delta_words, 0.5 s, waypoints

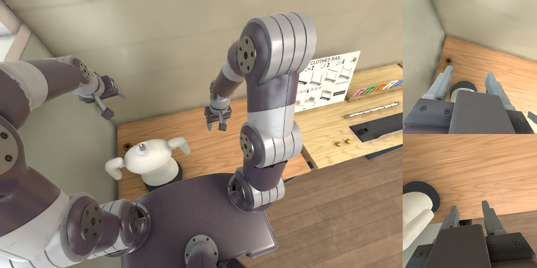R 63 599 387, -1 100 3, 96 0 28, 48. L -320 430 396, -13 86 49, 94 -5 35, 68. Base. Camera 908, 0 87 50, 100 0 0

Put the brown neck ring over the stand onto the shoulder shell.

R away 1 tipaway 0 L left 63 down 186 away 15 tipnear 20 ccw 7 tipright 7 B500500500
